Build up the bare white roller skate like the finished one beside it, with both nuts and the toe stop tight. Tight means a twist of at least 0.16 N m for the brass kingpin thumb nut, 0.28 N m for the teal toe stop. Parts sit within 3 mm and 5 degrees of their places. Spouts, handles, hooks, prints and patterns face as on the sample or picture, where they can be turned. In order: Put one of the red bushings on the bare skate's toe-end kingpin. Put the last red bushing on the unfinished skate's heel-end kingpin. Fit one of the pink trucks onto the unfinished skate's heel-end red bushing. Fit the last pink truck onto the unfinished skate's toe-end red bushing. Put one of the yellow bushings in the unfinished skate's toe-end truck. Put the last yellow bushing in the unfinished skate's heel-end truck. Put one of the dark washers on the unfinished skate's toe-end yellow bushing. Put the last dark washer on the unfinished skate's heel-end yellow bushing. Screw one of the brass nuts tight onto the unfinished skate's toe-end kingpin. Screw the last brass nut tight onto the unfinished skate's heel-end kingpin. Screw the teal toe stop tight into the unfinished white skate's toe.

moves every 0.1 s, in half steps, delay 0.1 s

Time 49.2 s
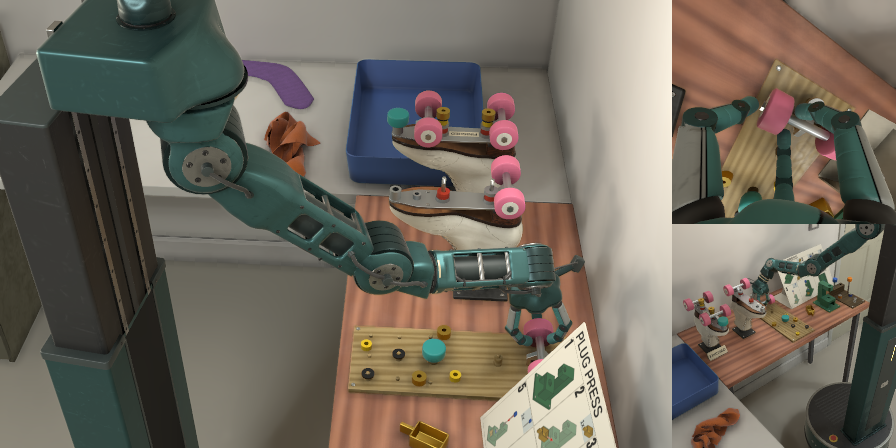C540 R592801532520598499492500400043t500458652i521512652m479512653e518725502

R502502499499500498500
hold
hold
hold
Rt500505500i496498500m505497500
hold
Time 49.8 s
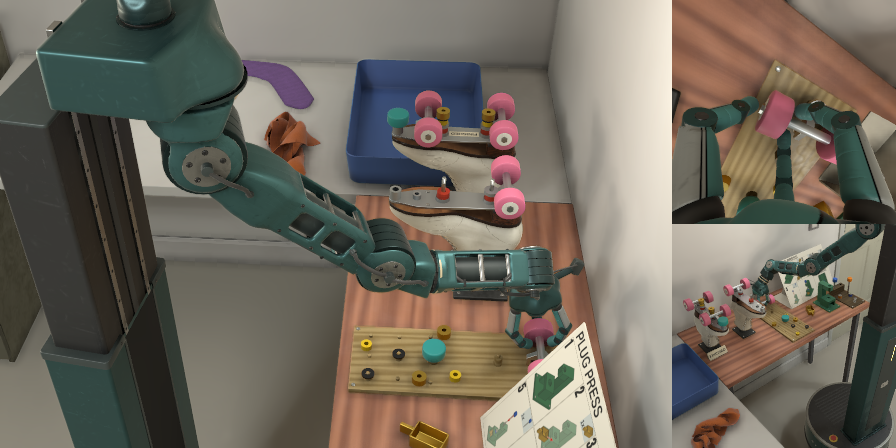C540 R593801532520598498492500400042t500459652i520512652m480512653e518725503

R500502500t500505500i496498500m505497500
Rt500505500i496498500m505497500
Rt500499500i496498500m505497500
Rt500499500i496498500m505497499
R500502500i499500500m506496499
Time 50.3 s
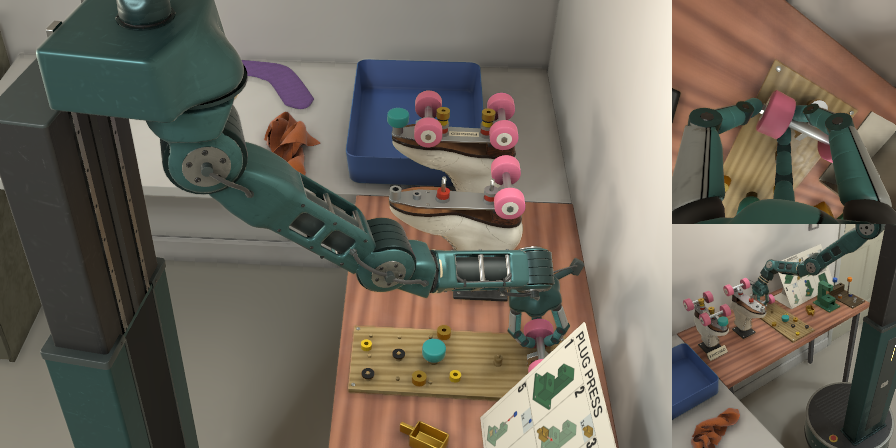C540 R593801532520598498492500400032t500461653i515509653m486508654e518724503

Rm504498499
R500502500t500509498i491495495m510494494
Rt500516495i481489489m518489488
Rt500522492i475485483m525486482
Rt500521493i476486484m524486483
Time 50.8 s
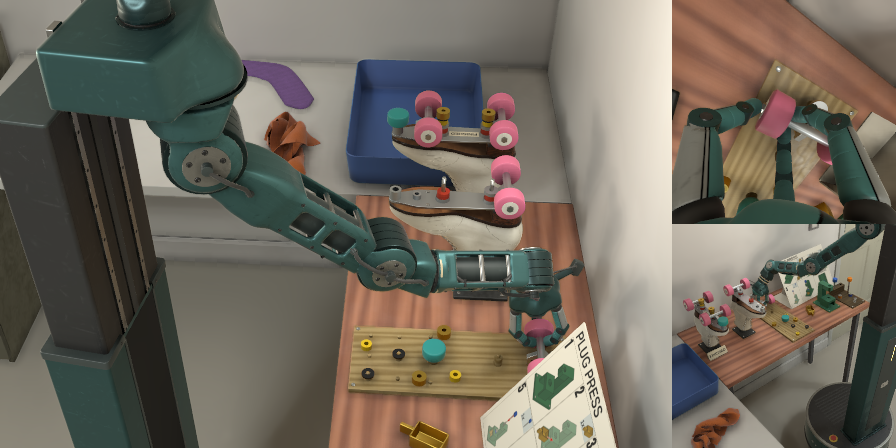C540 R593802532520598498492500400028t500463652i514508652m488507653e518724503

R500498500t500514496i484490490m517490489
R500490500
R500476500501500502500
R498456501501500507500
R492436503500500513500
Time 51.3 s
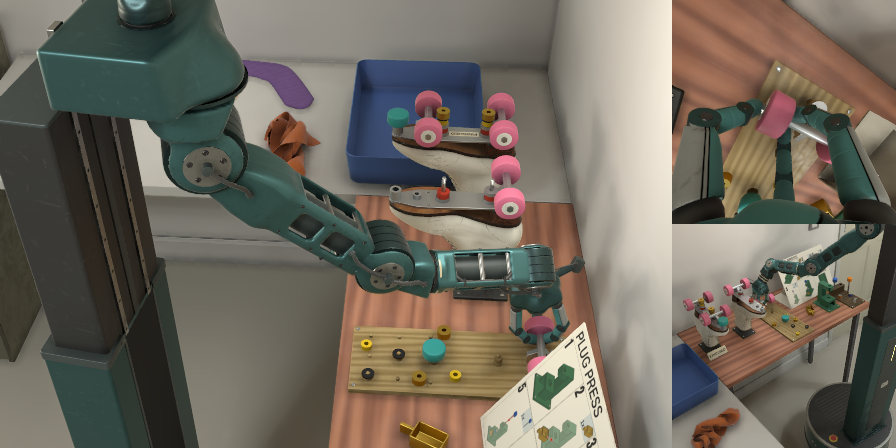C540 R592797532518598499492500400028t500463652i514508652m488507653e518725502

R479414506502498522500t500515496i483490490m519489488
R466402509501496527500t500517495i480488488m521488486
R455394507500494523500t500519494i478487486m523487484
R445396508500494516500i477486484m524486483
R436398509502492509500
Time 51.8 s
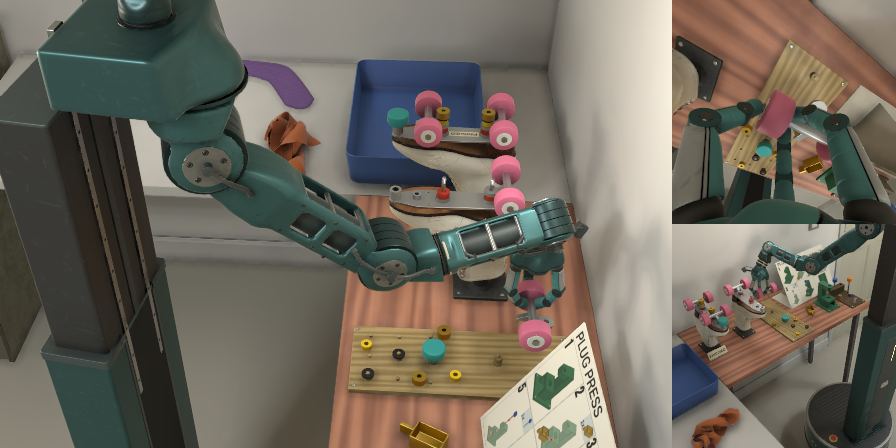C540 R583773534501600500495500400027t500463652i513508652m488507652e517725503

R436400515501492504500t500520494
R433404525498494501500
R436408538498496501500
R439418555
R443424570501502502500
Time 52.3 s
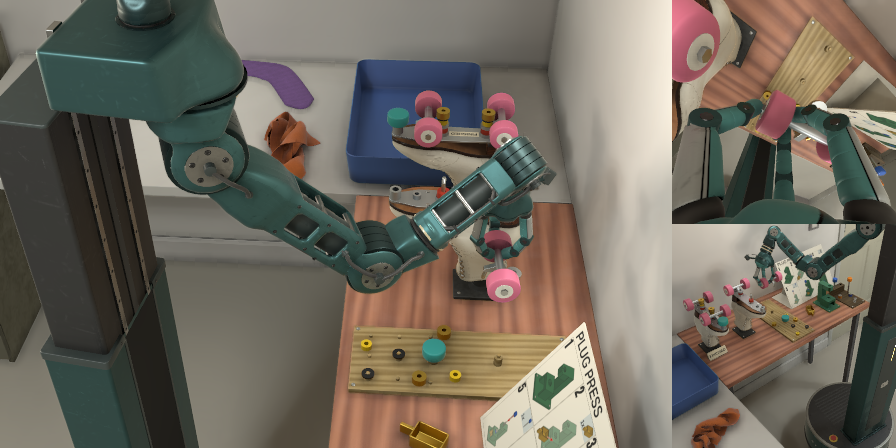C540 R568751540500600500500500400027t500464652i513508652m488507652e514728505

R447430582500504500500
R449436588498506501500
R452444594500506503500
R453454598500506500500
R455468601501504494500
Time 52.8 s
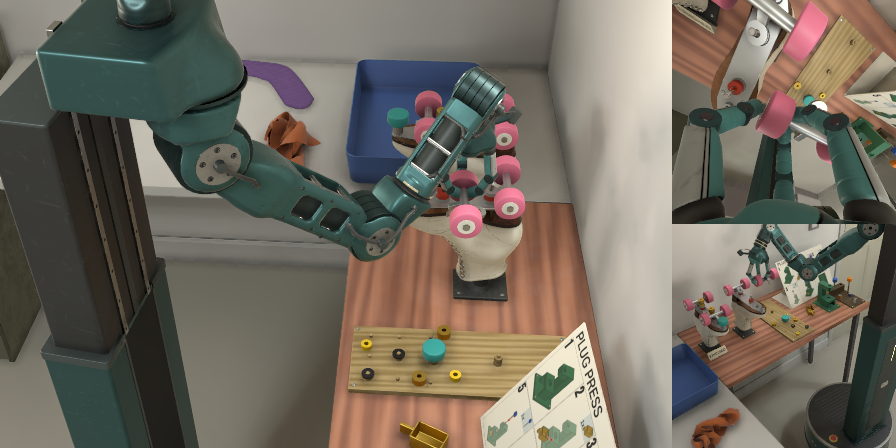C540 R553734564500600500495500400027t500464652i513508652m488507652e512722522

R455482601501504492500
R459500591502502486500
R465510576502502480500
R475514553502502480500
R483512534502500483500
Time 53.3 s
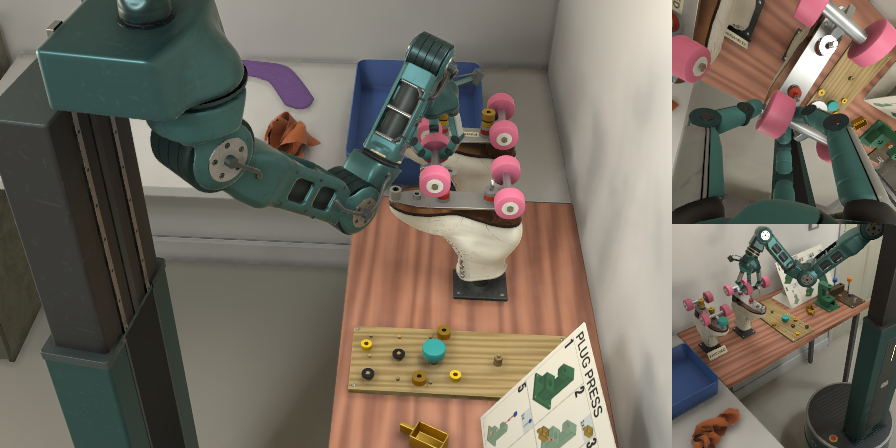C540 R544734586513599501493502400027t500464652i513508652m488507652e502723534

R492508519501500489500
R495504509501500494500
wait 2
R500498500
hold
R500500500
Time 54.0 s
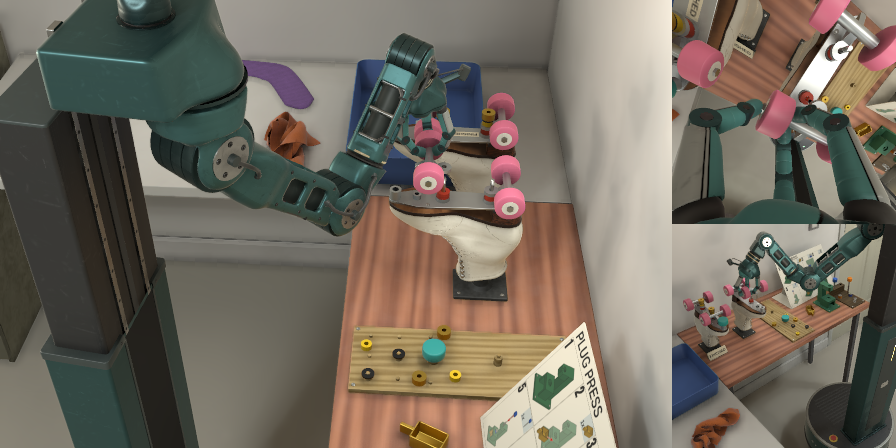C540 R543735589518598502493503400027t500464652i513508652m488507652e499725535

R500508500499498498500
R500518500496498498500
R500522500496498498500
R500520500
R500516500
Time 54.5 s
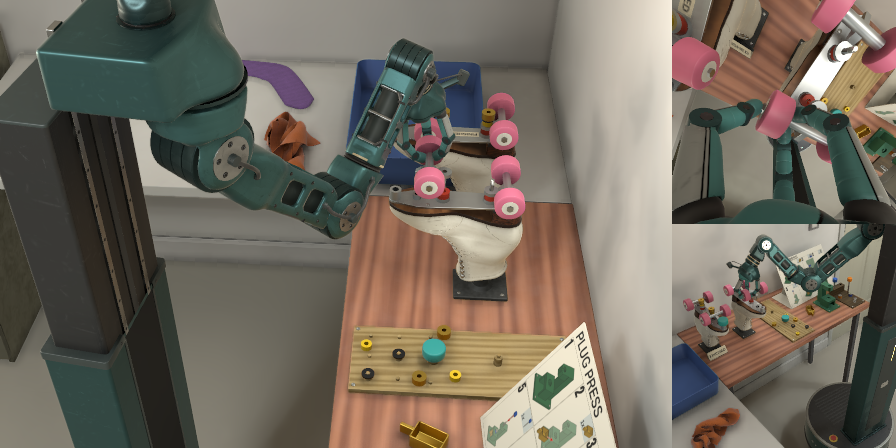C540 R543739589519598500494501400027t500464652i513508652m488507652e498726534

R500510500
R499504498
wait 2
R500498500
R500500500
R500510500m524487484
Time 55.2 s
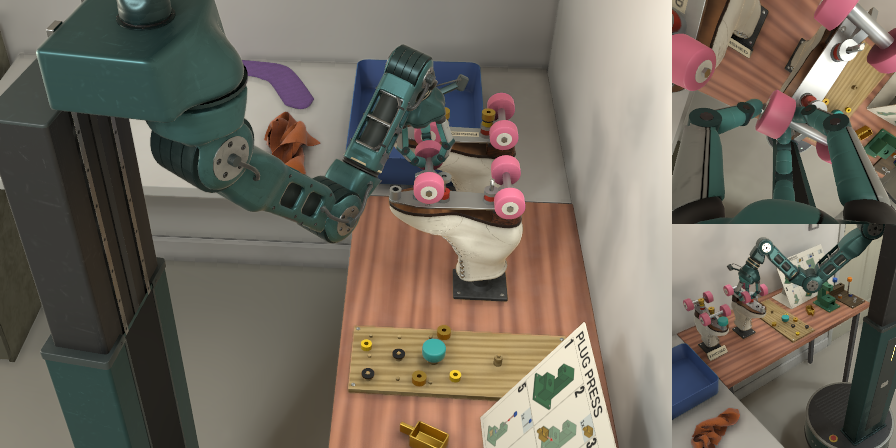C540 R543741589519598500494501400027t500464652i513508652m488507652e497727533

R500520500
R499526498
R499524498
R500520500
R500512500
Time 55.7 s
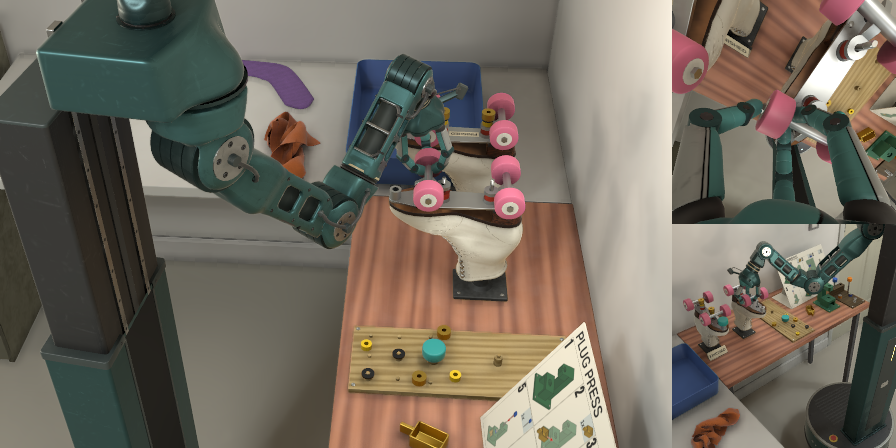C540 R543746589519598500494501400027t500464652i513508652m488507653e496729532

R499506498
hold
R500498500
hold
Rt500501499i492495495m509495494
Rt500488500i505503500m495503500
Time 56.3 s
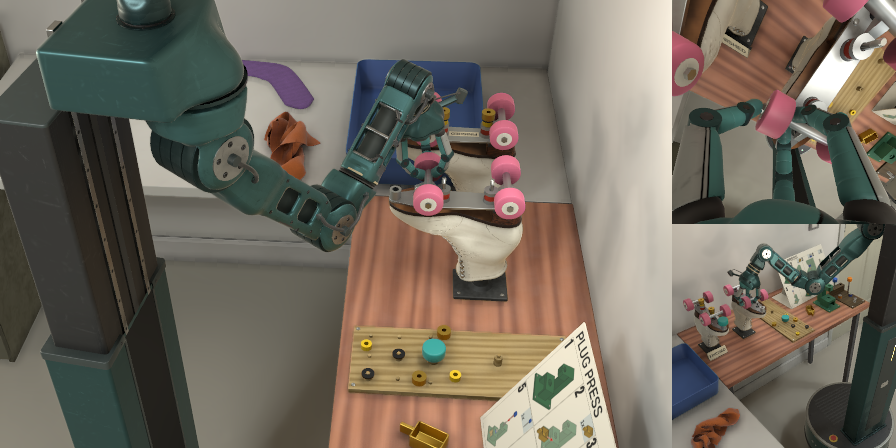C540 R543748589519598500494501400027t500463652i513508652m488507653e495730531

Rt500487499i505503499
Rt500487499i505503499m495503499
R500500500t500499500i506503500m495503499
Rt500505501i504502501m495503500
R500502500t500507501i502501501
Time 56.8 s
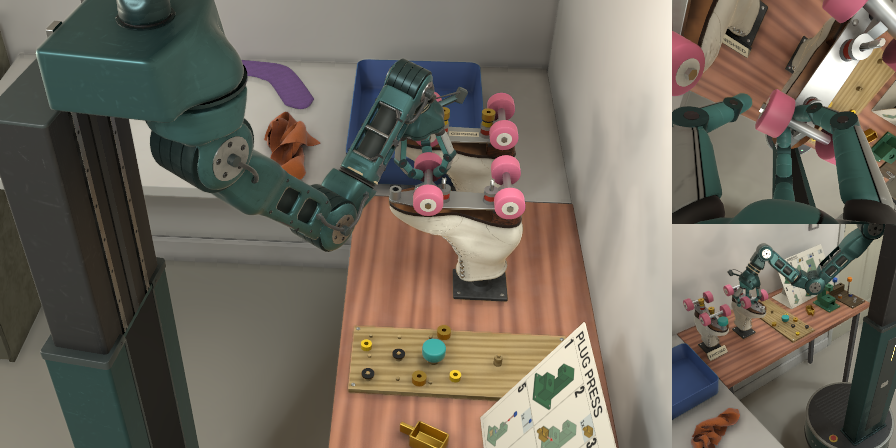C540 R543748589519598500494501400045t500450651i519511651m483510652e495729531

Rt500505501i500500501m498501501
hold
hold
hold
hold
R500488500
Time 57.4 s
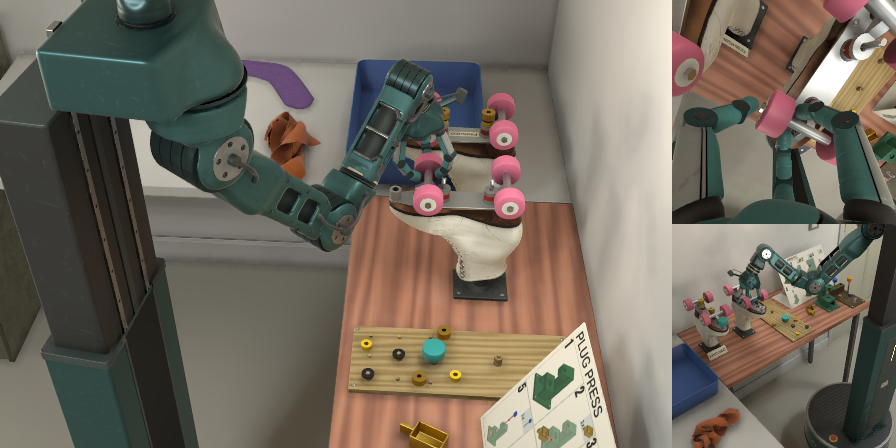C540 R543748589519598500494501400044t500458653i521512652m479512652e495729531

R499472498
R498452497501502504500
R492442493500506510500
R480450485502512519500
R466466473501520524500
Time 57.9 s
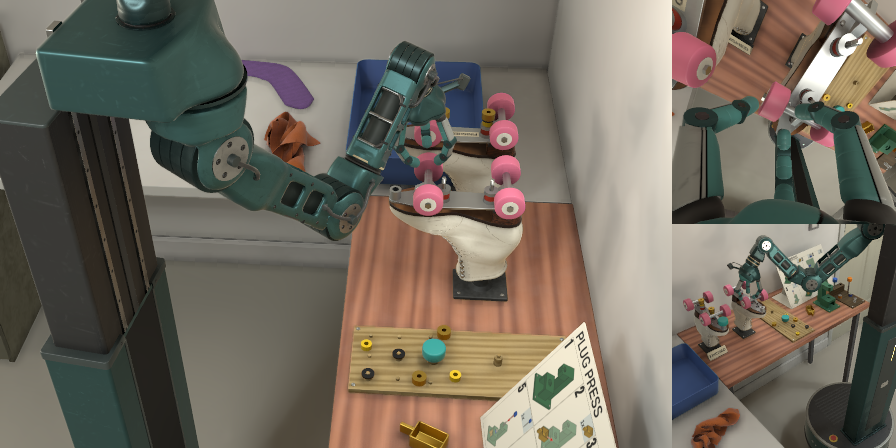C540 R542738588515599500491501400044t500458653i521512652m479512652e498726534

R450482455501528524500
R437490443501532517500
R432514429499530508500
R435536421500526503500
R450558417
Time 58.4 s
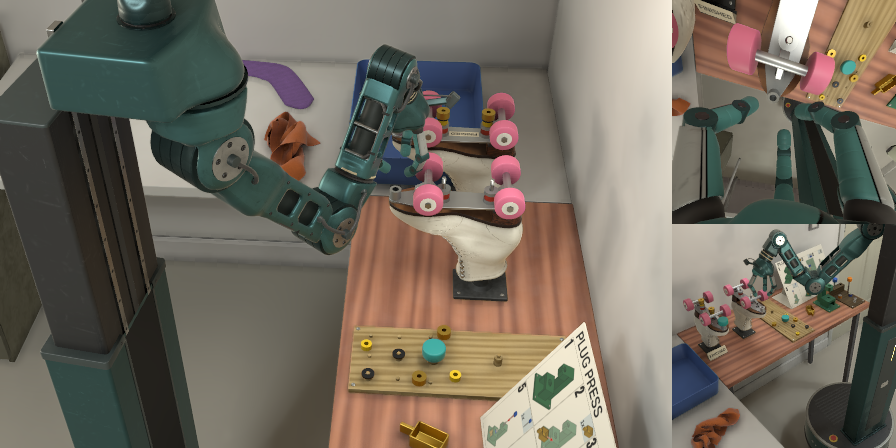C540 R526738572500600501465501406044t500458653i521512652m479512652e493733527

R464572419
R475580423497498500500
R479586425497492500500
R481588431500484500500
R482592435500478500500
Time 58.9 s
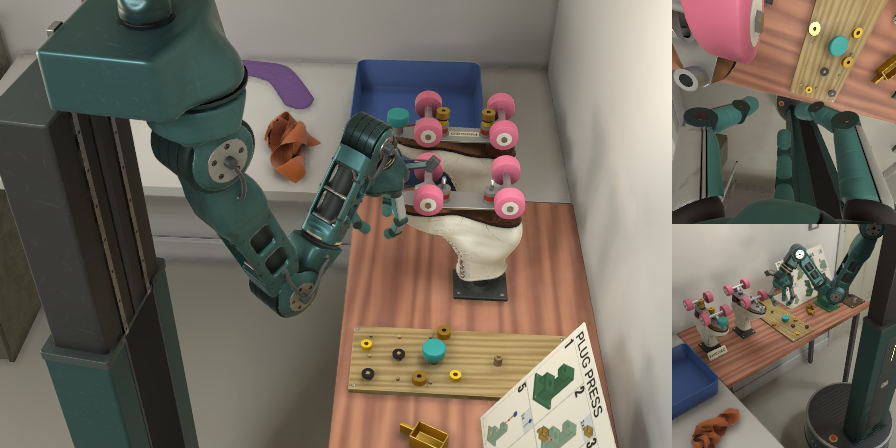C540 R519759552500600500469500405044t500458653i521512652m479512652e476746505

R485594446500470500500
R489596453500464500500
R490592462500462500500
R491586469500462500500
R492578473500462500500
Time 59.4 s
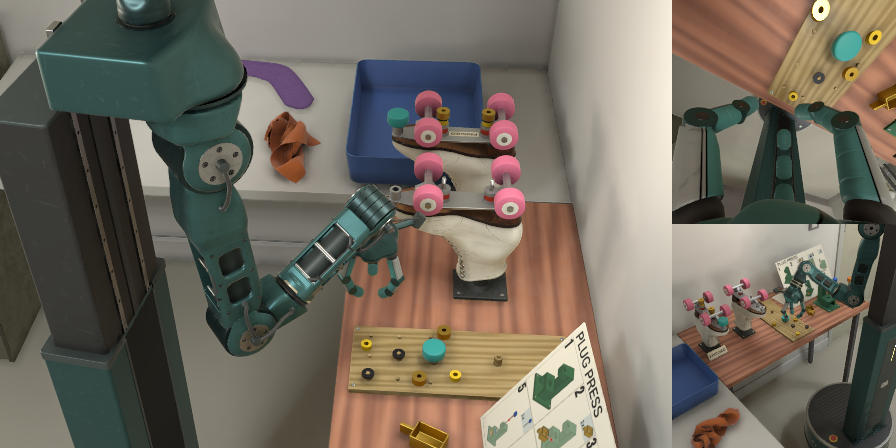C540 R516782541500600500499500400044t500458653i521512652m479512652e462749492

R493574478500462500500
R495564481500466500500
R496552485499472498500
R497538490499478498500
R497528492500484500500
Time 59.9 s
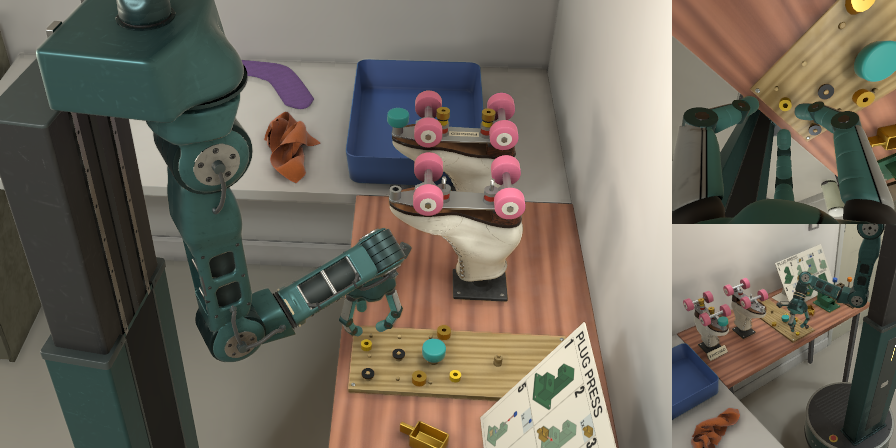C540 R514798536500600500526500404044t500458653i521512652m479512652e460749491

R499516496
R500508497500496500500
hold
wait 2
R500502500t500506500m501499500
R500504500t500511500
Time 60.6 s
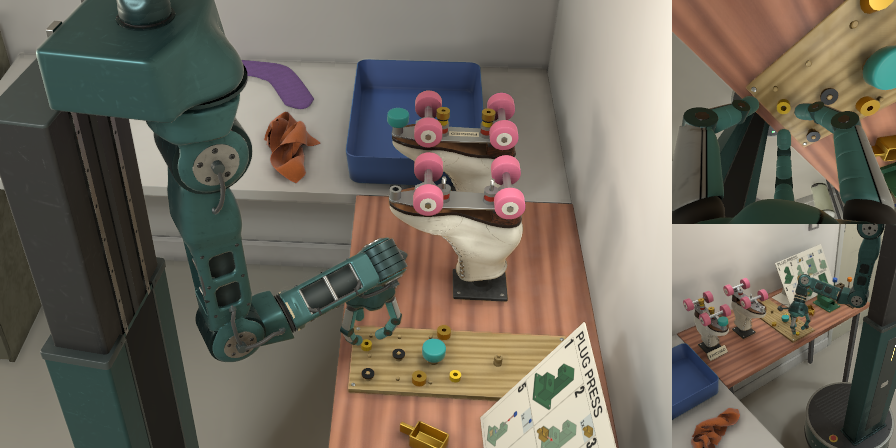C540 R514800535500600500531500405044t500458653i521512652m479512652e460749491

R500506500t500512500
R500506500t500512500
R500506500t500502499i497498499m503498499
R500506500t500506497i489494495m510494495
R500506500t500504500i500500501m499500500
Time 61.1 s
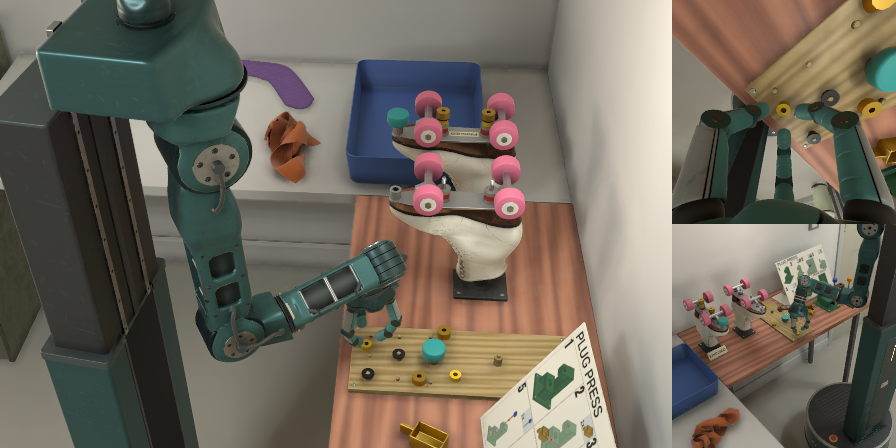C540 R514802535500600500531500405031t500472652i519511652m481511652e460749491

R500506500t500506499i496498498m504498498
R500506500t500510497i490494495m510494495
R500506500t500501501i504502501m496502502
R500506500
R500506500
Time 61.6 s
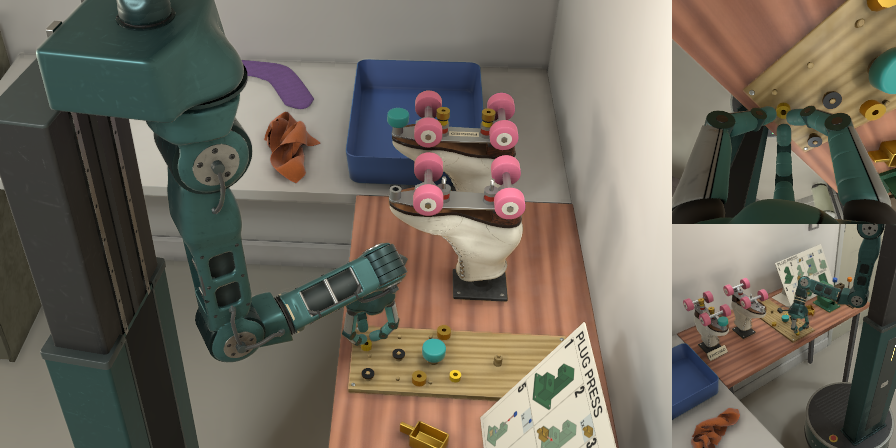C540 R514803535500600500531500405017t500480651i513507649m487507650e460749490

R499508498
R499510498
R500514500
R500518500
R500516500
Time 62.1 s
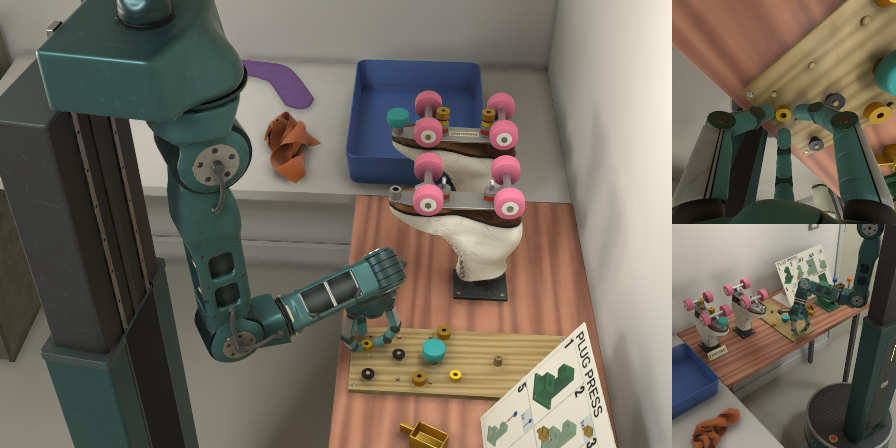C540 R514806535500600500530500405029t500477652i520511652m480511653e460749490

R500512500
hold
hold
Rt500503500i499499501m503499500
Rt500505500i497498501m504497500
Rt500505500i496498500
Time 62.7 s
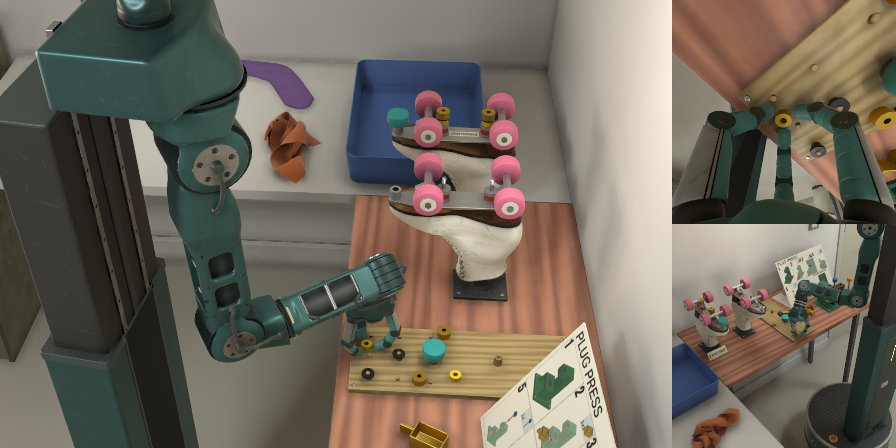C540 R514808535500600500531500405027t500479653i520511653m481511653e460749490

Rt500505500i495497500m505497500
Rt500505500i495497500m505497500
Rt500505500i495497500m505497500
Rt500500499i495497500m500500499
Rt500504498i495497497m506497497
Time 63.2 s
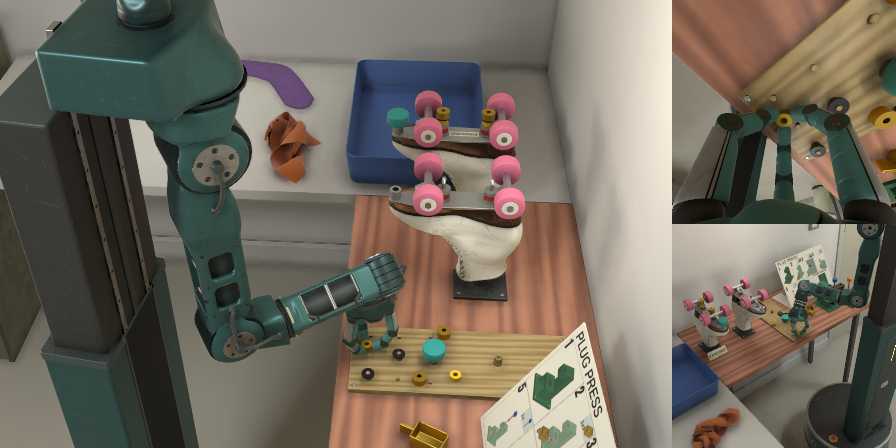C540 R514808535500600500531500405017t500484653i515509653m485509653e460749490

Rt500509496i490494494m511494494
Rt500513494i487492491m516491491
Rt500509496i491495495m511494495
Rm510494495
Rt500508496
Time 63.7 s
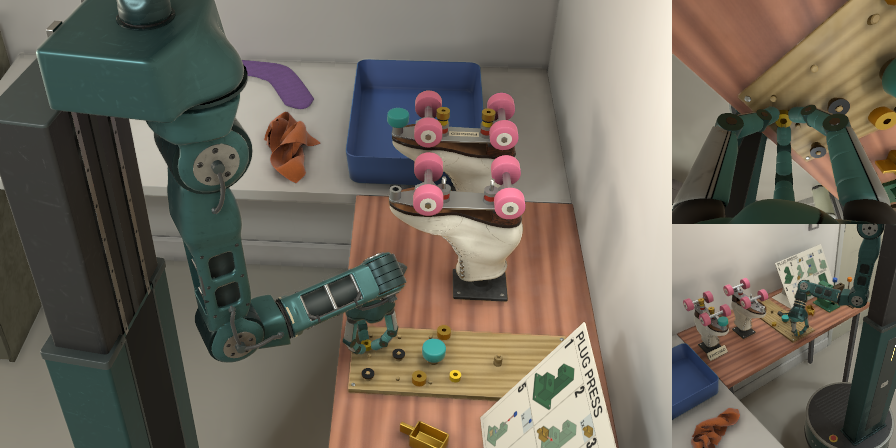C540 R514808535500600500531500405015t500485653i513508652m486508652e460749490

hold
hold
R500496500
R500484500e500484500
R500466500e500466500
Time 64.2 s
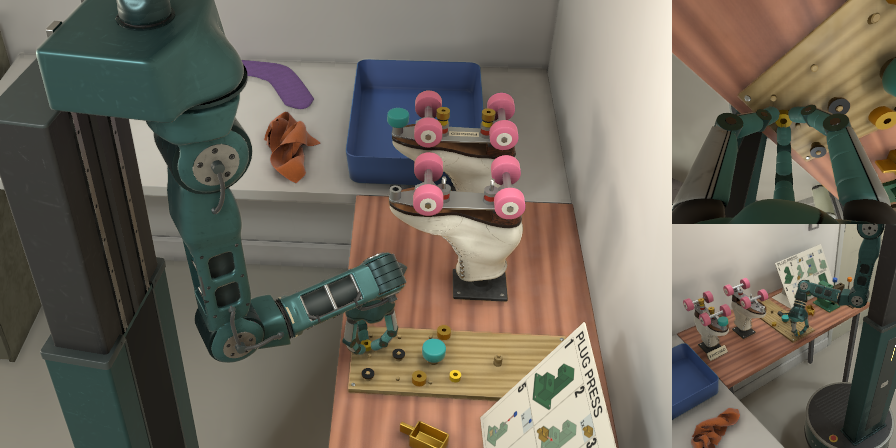C540 R514808535500600500530500405015t500484652i513508652m486508652e460749490

R500452500e500454500
R500444500e500454500
R500448500e500456500
R500456500e500458500
R500460500i492495496m510493495e500458500
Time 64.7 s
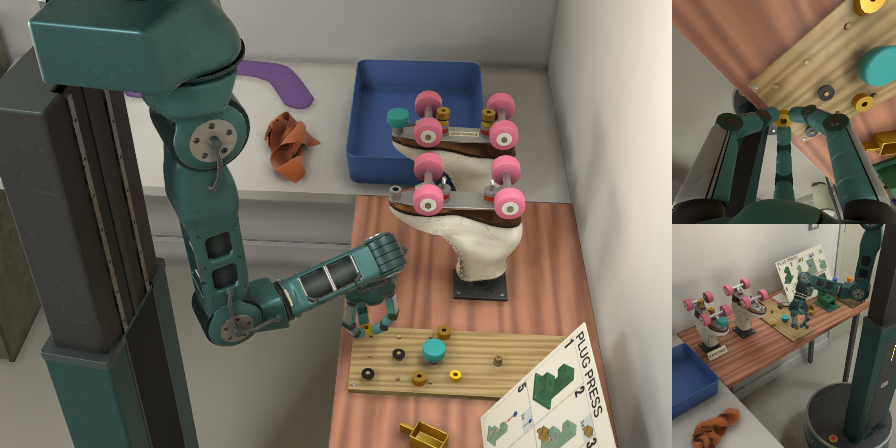C540 R514795535500600500530500405015t500484652i513508652m486508652e460737490

R500462500m510493495e500458500
R500472500m509493495e500458500
Rm509493495
Rm509493495
Ri492495496m509493495
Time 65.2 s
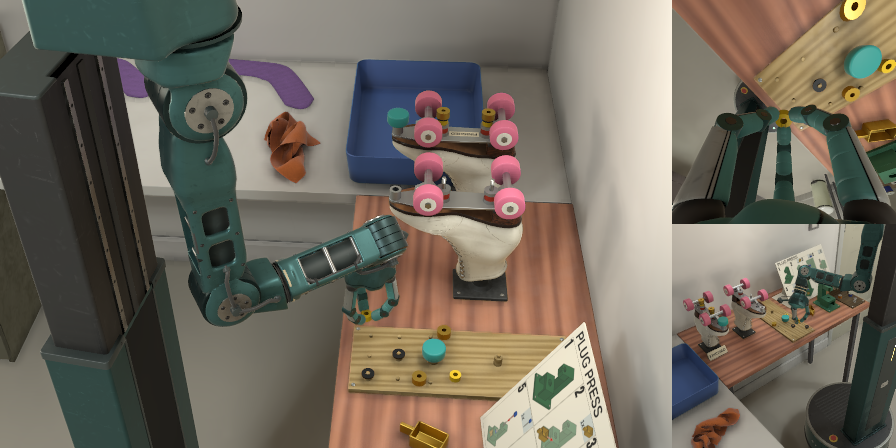C540 R514788535500600500531500405015t500484652i513508652m486508653e460729490

Ri492495496m509493495
Ri492495496m509492495
R500496500i492495496m509492495
R502484503500504500500i492495496m509492495
R505466506500508500500i492495496m509492495
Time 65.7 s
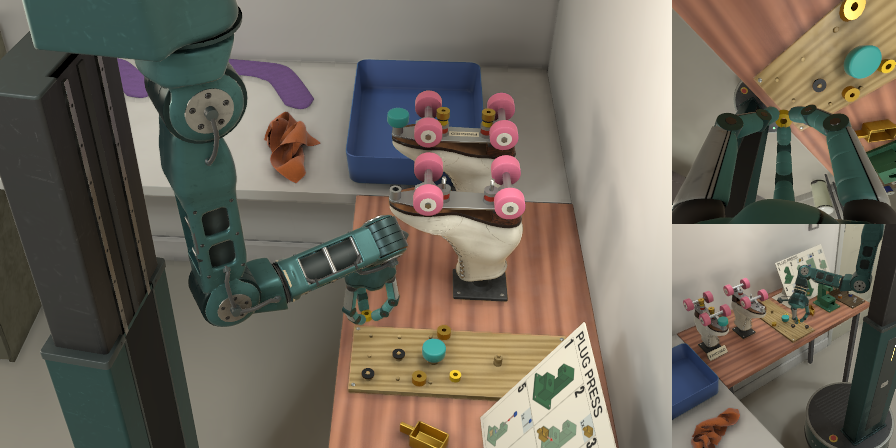C540 R514788535500600500530500405015t500484652i514508652m486508653e460730490

R511442511500514500500i492495496m509492495
R516424518500518500500i492494496m509492495
R521410524500518500500i492494496m509492495
R526402530500518500500m509492494
R528404539500516500500t500509496i492494495m509492494
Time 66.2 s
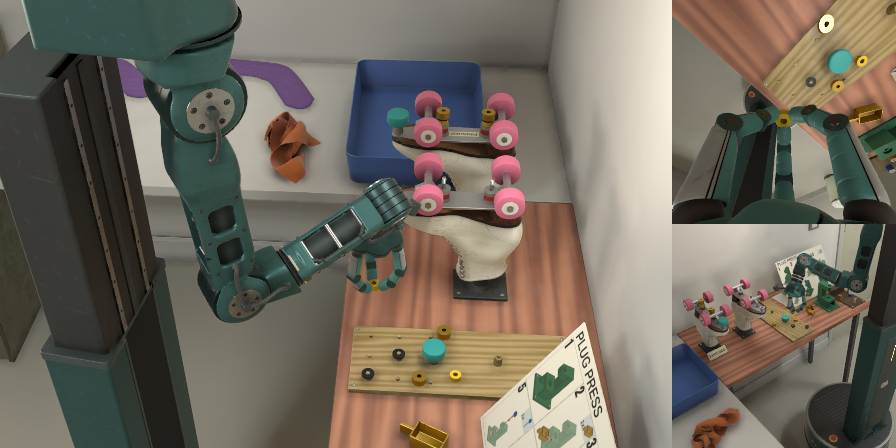C540 R518770540500600500517500401015t500484652i514508652m486508653e463729492

R530408545498514501500i491494495m510491494
R532410551498510501500i491494495m509491495
R535412554500508500500i491494495m510491494
R537418557500508500500t500510496i491494495m510491494
R541424562500508500500i491493495m510491494
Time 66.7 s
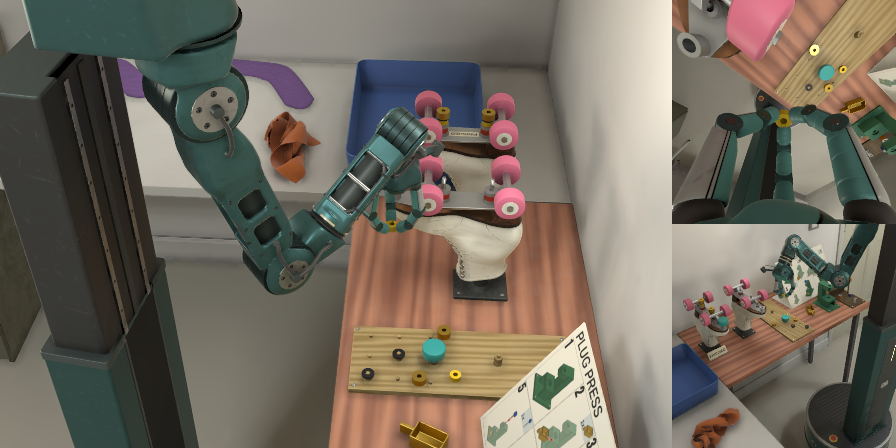C540 R526746552500600500507500400015t500484652i513508652m486508652e479726503

R549434569500508500500i491494495m510491494
R555450574500508500500i491493495m510491494
R564474575i491494495m510491494
R564494569502504499500t500511494i490493494m511490493
R557510557502504499500t500512494i489492493m512489492
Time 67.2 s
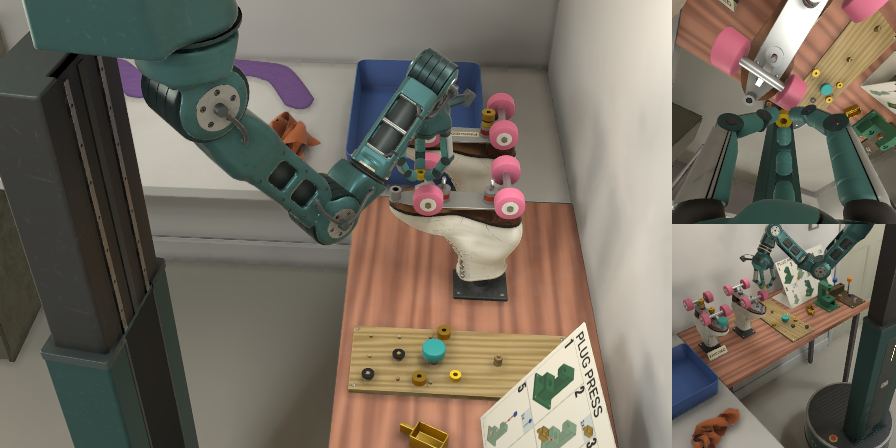C540 R542734572500600499500499400015t500485653i513508652m486508652e499713521

R548518541i488492493m512489492
R535520526i489492493m512489492
R524516514i489492493m512489492
R513512507i489492493m512489492
Ri489492494m512489493
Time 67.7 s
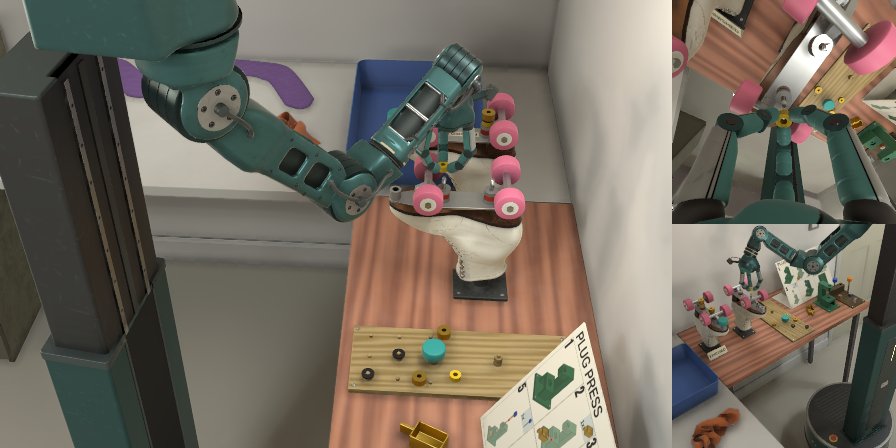C540 R550738579500600499499499400014t500485652i513508652m486508652e503708525

R503502500i489492494m512489492
Ri489492494m512489492
R500500500i489492493m512489492
Ri489492494m512489493
R500502500i489492494m512489493
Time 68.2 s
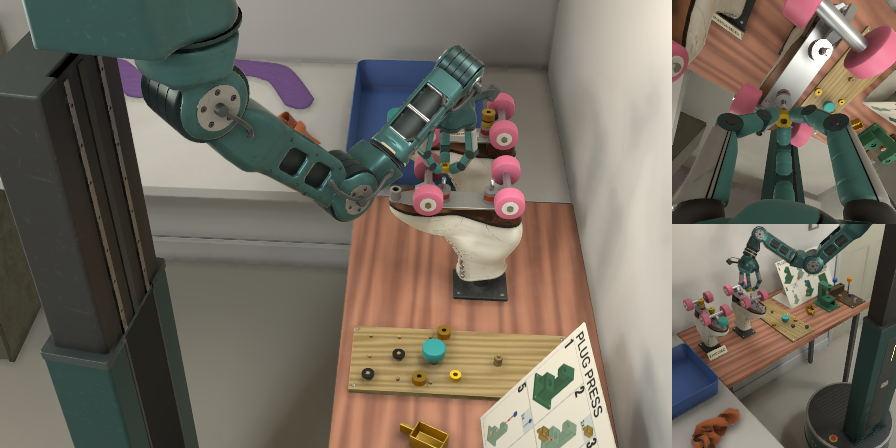C540 R550738579500600500499500400014t500485652i513508652m486508652e503708525

R500510500i489492494m512489492
R500518500i489492494m512489492
R500520500i489492494m512489492
R500518500i489492494m512489492
R500514500i489492494m512489492
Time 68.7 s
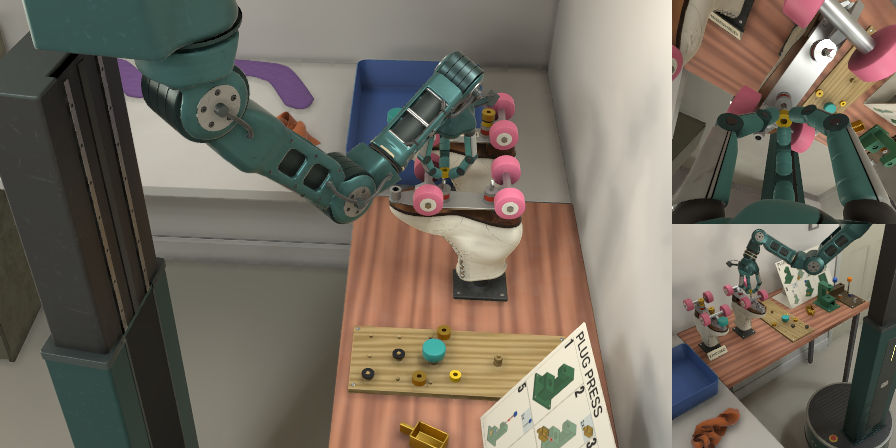C540 R550742579500600500499500400014t500485652i513508652m486508652e502709524

R500510500i489492494m512489492
Ri489492494m512489492
Ri489492494m512489492
Ri489492494m512489492
Ri489492494m512489492
R499502498i489492494m512489493
R499512498i489492494m512489493
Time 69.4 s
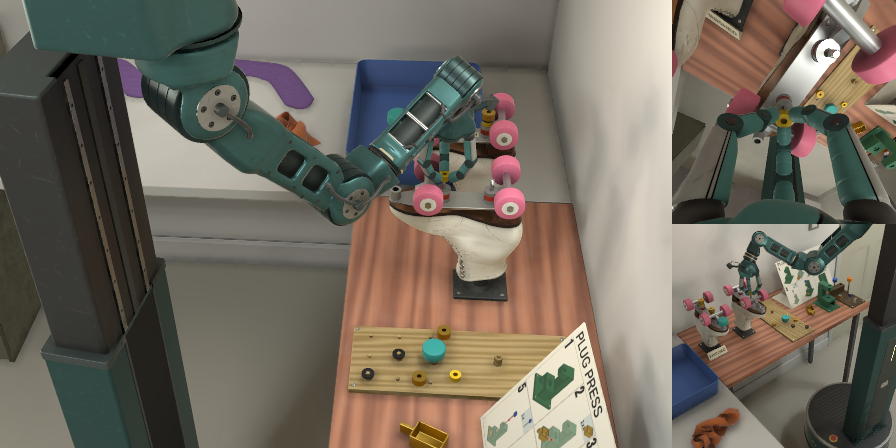C540 R550743580500600500499500400014t500485652i513508652m486508652e502710524

R500520500i489492494m512489492
R502520499i490492494m512488492
R502514499i490492494m512488492
Ri490492494m512488492
Ri490492494m512488492
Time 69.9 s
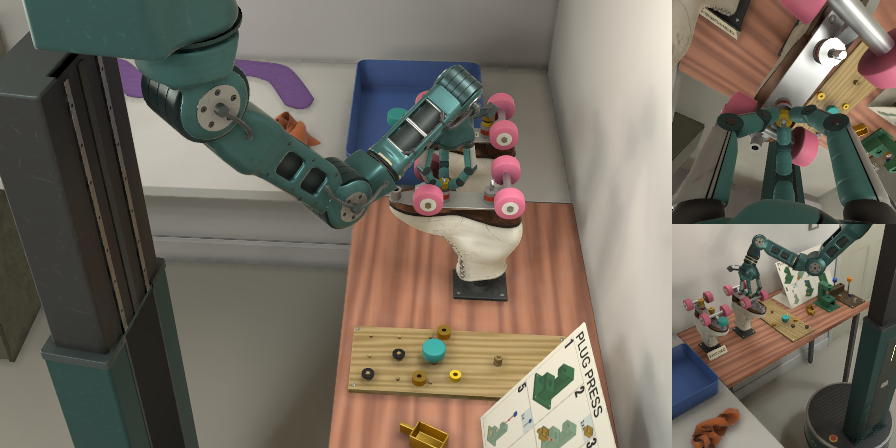C540 R550747579500600500499500400014t500485652i513508652m486508652e501711523

Ri490492494m512488492
Ri490492494m512488492
Rt500508496i493495496m508492495
R500498500t500502499i498499499m502498499
Rt500499500i501500500m499500500
R500496500t500499500i501501500m499501500
R500492500t500498500i502501500m498501500
R500482500t500498500i502501500m498501500
R503470498t500497500i502501500m498501500
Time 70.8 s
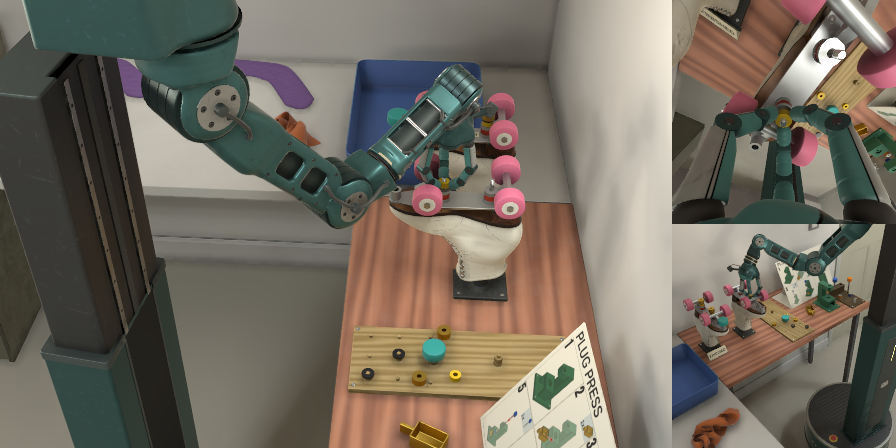C540 R550746579500600500499500400019t500482653i516509652m484509653e501710523

R514454492500502500500
R527452476501504502500i501501500
R538478445501504502500
R541510417500504500500
R530542405
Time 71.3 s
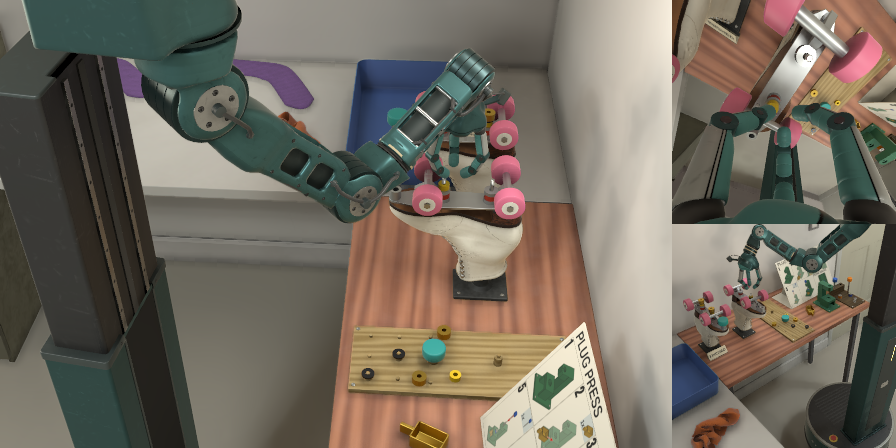C540 R555738574500600500497500400024t500479653i517510652m483510653e506708522

R515560409500502500500
R503574416500504500500
R496580424
R494584428
R493586429500502500500
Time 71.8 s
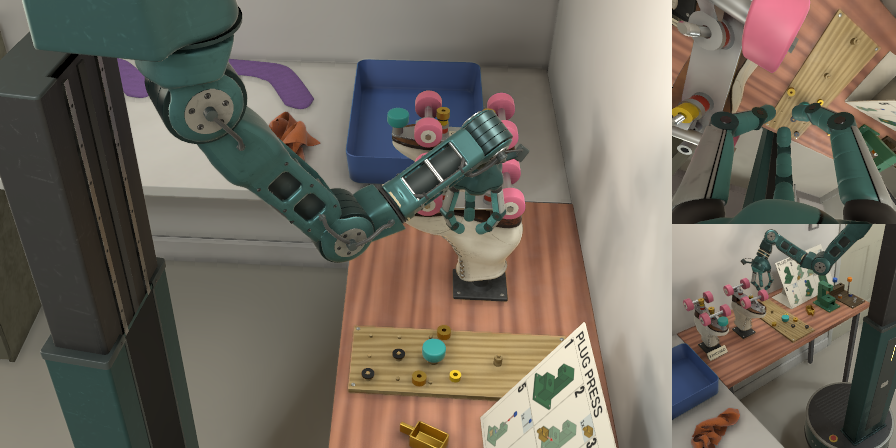C540 R559755550500600501494501400024t500480653i517510652m483510653e499718506

R490588429
R490588432500502500500
R488588433
R488588436
R486588437499502498500
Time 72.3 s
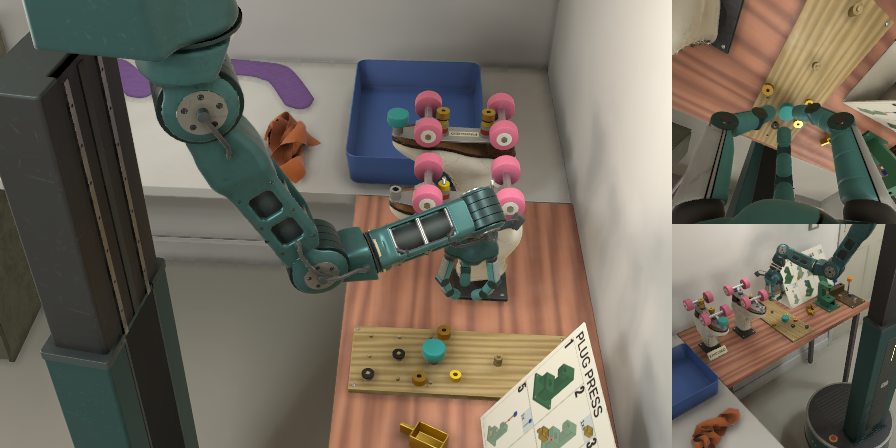C540 R557778532499600501493501400024t500479653i517510652m483510653e491723497

R487584441
R488574449
R491558459
R492544471
R495530481
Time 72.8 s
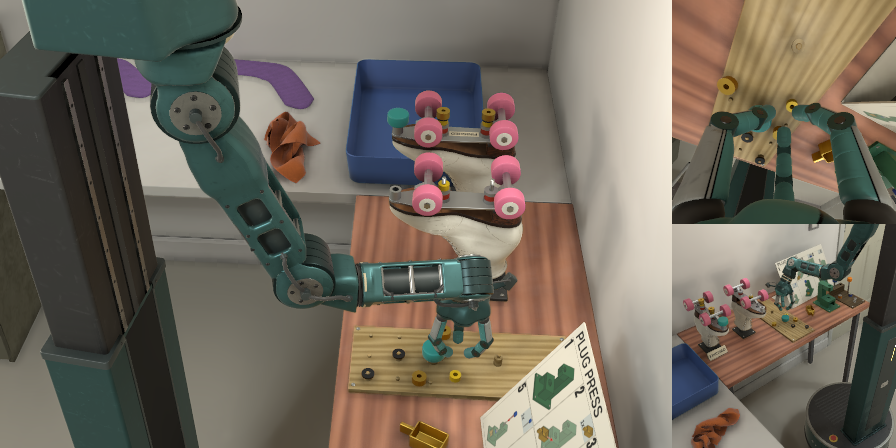C540 R554796519500600501492501400024t500479653i517510652m483510653e488724494

R497516490
R498508494
hold
hold
hold
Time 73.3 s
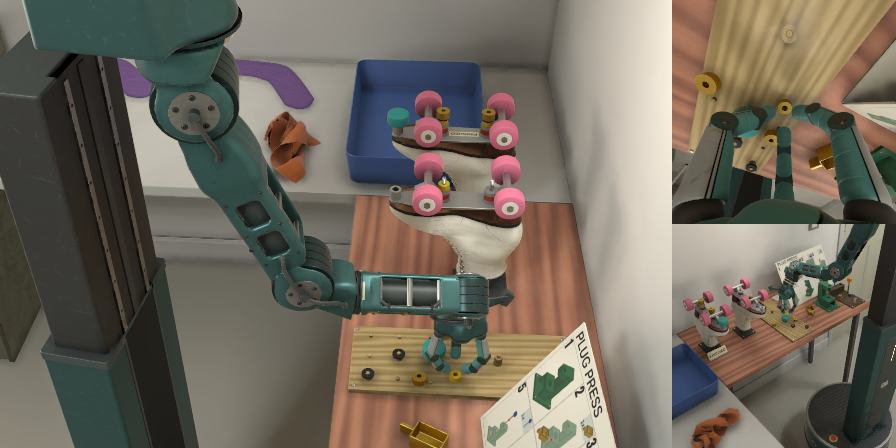C540 R553800516500600500492500400024t500479653i517510652m483510653e488724493

R500512500t500497500i503501500m497502500
R500526500
R500534500m498501500
R503532500
R503522500500502500500
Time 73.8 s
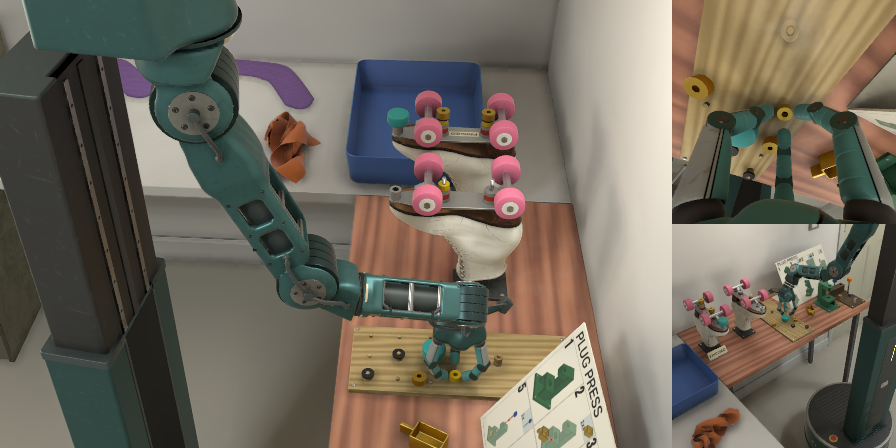C540 R553807516500600500492500400030t500477653i520511652m480511653e491723493

R500512500
R498506501500500500500
R500502500
hold
hold
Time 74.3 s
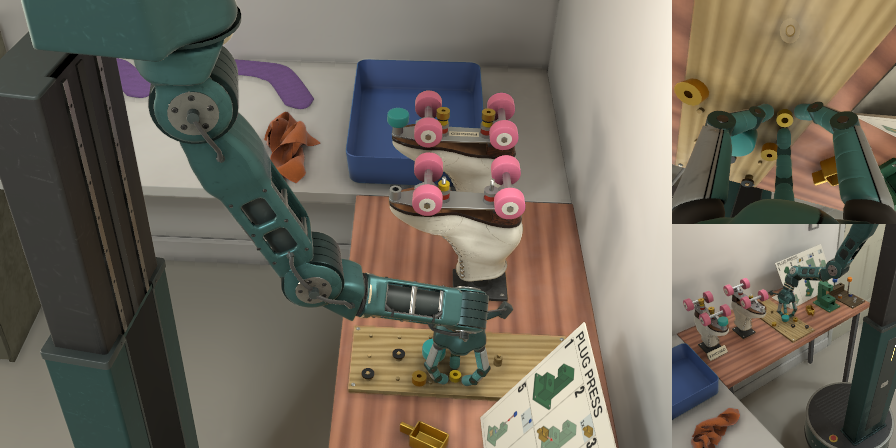C540 R553808516500600500491500400029t500477653i520512652m480511653e492723493

Rt500506500i496498500m505497500
hold
Ri496498500
Rt500506500i496497500m505497500
Rt500505500i496498500m505497500
Rt500506500i496497500m505497500
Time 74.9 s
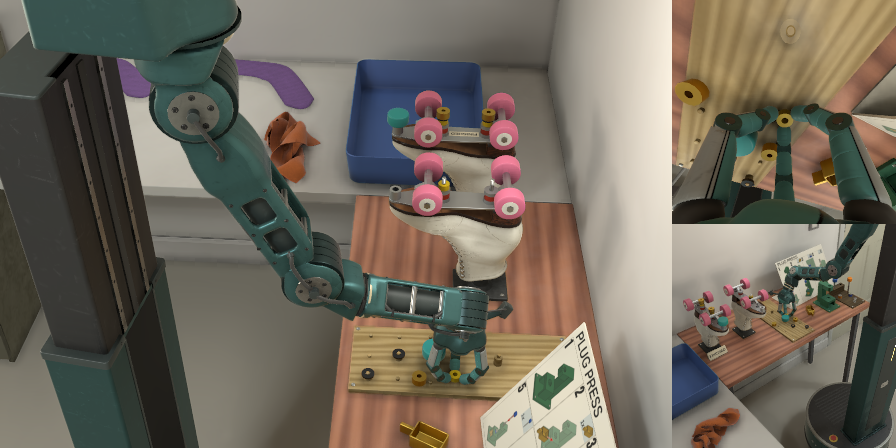C540 R553808516500600500491500400017t500484653i516509653m486508653e492723493

Rt500503498i496498498m504497498
Rt500507495i490495494m510495494
Rt500511493i486492491m514492491
Ri486492492
R500494500t500510495
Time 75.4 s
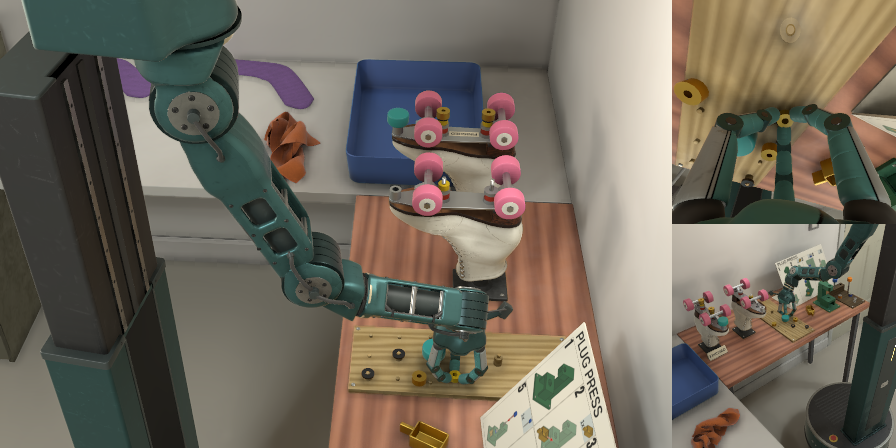C540 R553808516500600500491500400014t500485652i514508652m487508652e492723493

R500482500
R502462503
R506438511
R509420524
R511408540
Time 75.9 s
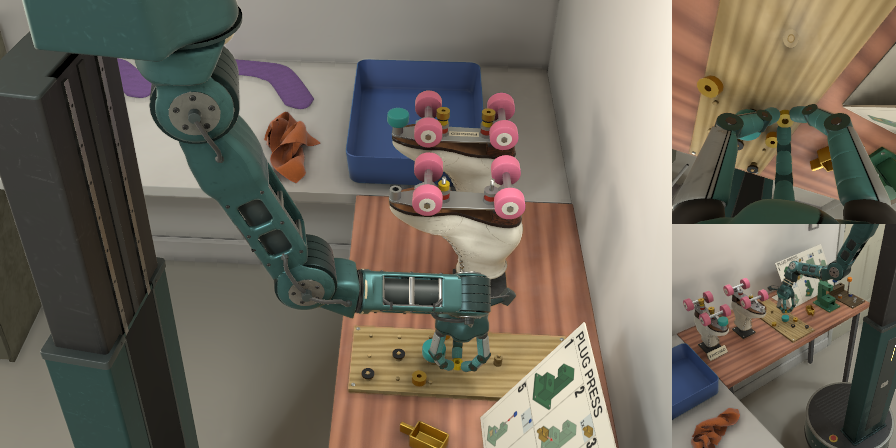C540 R554796519500600500491500400014t500485652i514508652m487508652e489724494

R510406551
R511408560
R509412564
R507412568500498500500
R507414571
